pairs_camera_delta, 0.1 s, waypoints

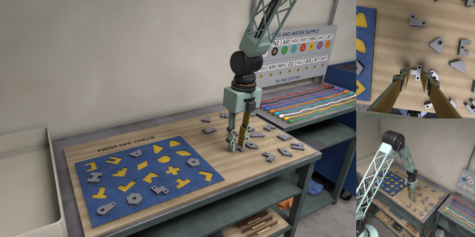R 240 102 1092, 0 89 45, 89 -21 41, 37. Base. Camera 1485, 0 -89 -45

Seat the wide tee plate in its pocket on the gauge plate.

position x=+0 y=-13 z=-7 grip=-8 | base forward=+0 left=+0 turn_left=+0.0
